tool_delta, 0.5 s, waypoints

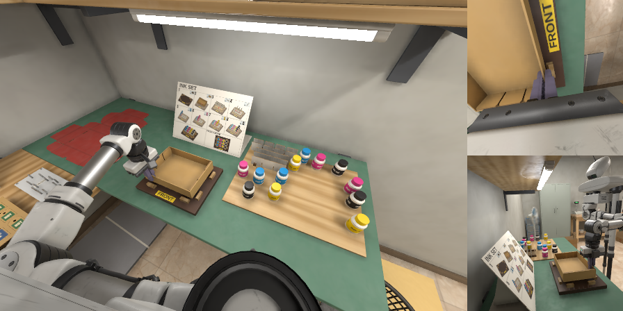R -332 545 408, 0 100 -1, -41 -1 -91, 3. Base. Head 14 46. Camera 623, 0 72 70, 100 0 0

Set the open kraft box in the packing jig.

R500500523500500500501 B500500500
